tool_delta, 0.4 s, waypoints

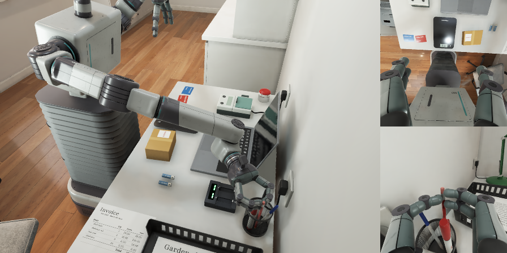R 200 615 402, 36 9 -93, -93 8 -35, 1, tips 0 -11 130, 12 8 131, -12 8 131. L -107 330 1011, 0 100 0, -28 0 -96, 126, tips 0 75 145, 12 -74 147, -12 -74 147. Camera 1545, 0 64 77, 100 0 0

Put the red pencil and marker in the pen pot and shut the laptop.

R483501501500500500499t500502498i500498498m500498499 L500500500
